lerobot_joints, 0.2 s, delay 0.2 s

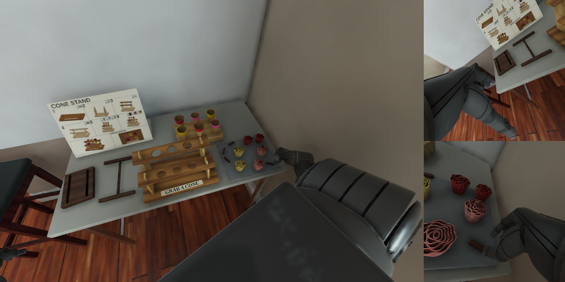R joints -21 21 39 82 37 -41 8, 299 -568 53, 15 13 -98, 68 -74 1, 10, tips 13 23 104, 13 55 105, 6 36 62, -8 34 55, -18 33 50. L joints -32 56 18 134 40 -64 30, 376 349 262, 0 0 -100, -100 0 0, 81, tips 13 10 103, 18 -89 104, 3 -89 105, -11 -90 102, -24 -88 86. Torso joints 932. Base. Head -34 52. Camera 113 -43 776, 51 -35 -78, -57 -82 0
{"right_j1.pos": -21.4, "right_j2.pos": 21.3, "right_j3.pos": 38.7, "right_j4.pos": 82.1, "right_j5.pos": 37.2, "right_j6.pos": -40.6, "right_j7.pos": 7.8, "right_grip.pos": 13, "right_thumb_x.pos": 12.8, "right_thumb_y.pos": 23.1, "right_thumb_z.pos": 104.3, "right_index_x.pos": 13.2, "right_index_y.pos": 55.3, "right_index_z.pos": 104.8, "right_middle_x.pos": 5.5, "right_middle_y.pos": 36.3, "right_middle_z.pos": 62.3, "right_ring_x.pos": -8.0, "right_ring_y.pos": 33.5, "right_ring_z.pos": 55.1, "right_little_x.pos": -17.8, "right_little_y.pos": 32.8, "right_little_z.pos": 50.0, "left_j1.pos": -31.5, "left_j2.pos": 56.1, "left_j3.pos": 18.2, "left_j4.pos": 133.5, "left_j5.pos": 40.1, "left_j6.pos": -64.5, "left_j7.pos": 29.5, "left_grip.pos": 100, "left_thumb_x.pos": 12.6, "left_thumb_y.pos": 10.3, "left_thumb_z.pos": 103.3, "left_index_x.pos": 17.7, "left_index_y.pos": -89.0, "left_index_z.pos": 104.3, "left_middle_x.pos": 3.4, "left_middle_y.pos": -89.5, "left_middle_z.pos": 105.3, "left_ring_x.pos": -10.6, "left_ring_y.pos": -90.1, "left_ring_z.pos": 102.1, "left_little_x.pos": -23.7, "left_little_y.pos": -87.8, "left_little_z.pos": 85.8, "t1.pos": 931.6, "forward.pos": 0.0, "left.pos": 0.0, "turn_left.pos": 0.0, "pan.pos": -34.5, "tilt.pos": 51.5}

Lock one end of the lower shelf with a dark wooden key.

{"right_j1.pos": -19.6, "right_j2.pos": 21.8, "right_j3.pos": 36.6, "right_j4.pos": 74.7, "right_j5.pos": 40.6, "right_j6.pos": -35.2, "right_j7.pos": 3.8, "right_grip.pos": 13, "right_thumb_x.pos": 12.8, "right_thumb_y.pos": 22.4, "right_thumb_z.pos": 104.3, "right_index_x.pos": 13.1, "right_index_y.pos": 55.4, "right_index_z.pos": 104.7, "right_middle_x.pos": 5.5, "right_middle_y.pos": 36.3, "right_middle_z.pos": 62.0, "right_ring_x.pos": -8.1, "right_ring_y.pos": 33.5, "right_ring_z.pos": 54.6, "right_little_x.pos": -17.4, "right_little_y.pos": 32.9, "right_little_z.pos": 49.3, "left_j1.pos": -31.5, "left_j2.pos": 56.1, "left_j3.pos": 18.2, "left_j4.pos": 133.5, "left_j5.pos": 40.1, "left_j6.pos": -64.5, "left_j7.pos": 29.6, "left_grip.pos": 100, "left_thumb_x.pos": 12.6, "left_thumb_y.pos": 10.3, "left_thumb_z.pos": 103.3, "left_index_x.pos": 17.8, "left_index_y.pos": -89.0, "left_index_z.pos": 104.3, "left_middle_x.pos": 3.4, "left_middle_y.pos": -89.5, "left_middle_z.pos": 105.3, "left_ring_x.pos": -10.6, "left_ring_y.pos": -90.1, "left_ring_z.pos": 102.1, "left_little_x.pos": -23.7, "left_little_y.pos": -87.8, "left_little_z.pos": 85.8, "t1.pos": 931.6, "forward.pos": 0.0, "left.pos": 0.0, "turn_left.pos": 0.0, "pan.pos": -34.3, "tilt.pos": 51.6}
